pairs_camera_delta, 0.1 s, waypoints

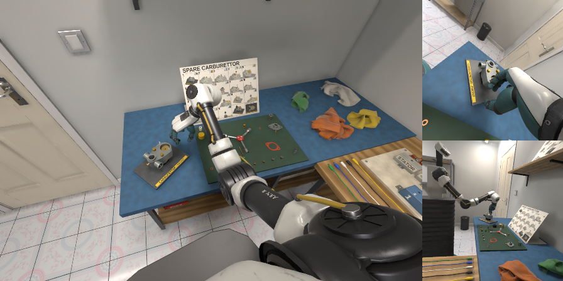R -114 -2 733, -5 65 76, -96 17 -22, 28, tips 15 25 124, 24 68 125, 6 68 126, -10 41 66, -21 39 59. Base. Head -26 49. Camera 694, 0 -65 -76

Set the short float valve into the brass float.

position x=+62 y=+0 z=+1 rotation rx=-0.6 ry=+4.5 rz=+5.3 grip=-6 thumb thumb_x=+0 thumb_y=+3 thumb_z=+0 index index_x=+0 index_y=-3 index_z=+0 middle middle_x=+0 middle_y=-2 middle_z=+0 ring ring_x=+0 ring_y=-1 ring_z=-1 little little_x=+0 little_y=+0 little_z=+0 | base forward=+0 left=+0 turn_left=+0.0 | head pan=+0.1 tilt=+0.0
